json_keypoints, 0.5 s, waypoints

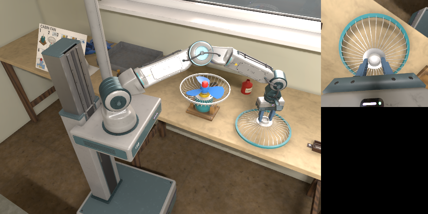R 661 322 849, -1 0 -100, -90 -43 1, 39. Base. Camera 583 -695 1753, -31 68 -66, 92 38 -5
{"arm": {"points": [661.8, 322.1, 968.8, 687.1, 334.8, 848.6, 634.3, 309.5, 849.0]}, "base": [0.0, 0.0, 0.000]}

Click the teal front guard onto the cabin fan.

{"arm": {"points": [628.5, 336.2, 1131.0, 648.0, 349.9, 1010.9, 607.6, 322.7, 1011.1]}}
